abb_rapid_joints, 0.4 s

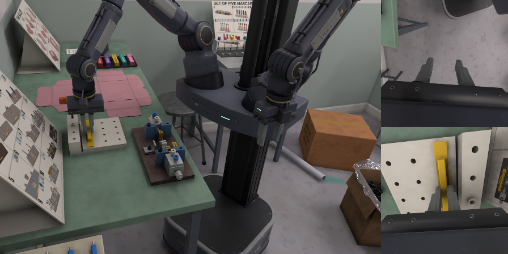R joints 3 50 -6 87 -22 43 -52, 532 -257 38, 0 0 -100, 87 -49 0, 11. L joints 29 3 19 136 -32 42 -97, 282 275 147, 0 0 -100, -93 37 0, 44. Torso joints 538. Base. Camera 1019 578 633, -67 -53 -52, -66 75 7
T_ROB_R: MoveAbsJ [3.4,49.8,-6.2,86.6,-22.3,43.0,-51.8], vmax, fine, tool0;
T_ROB_R: g_MoveTo 10.8;
T_ROB_L: MoveAbsJ [29.4,3.4,19.4,135.8,-32.3,41.9,-97.4], vmax, fine, tool0;
T_ROB_L: g_MoveTo 43.6;
Set_torso [537.9];
Set_base [0.0,0.0,0.0];

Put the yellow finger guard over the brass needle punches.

T_ROB_R: MoveAbsJ [-0.2,42.7,-5.6,89.3,-21.7,48.4,-50.1], vmax, fine, tool0;
T_ROB_R: g_MoveTo 0.2;
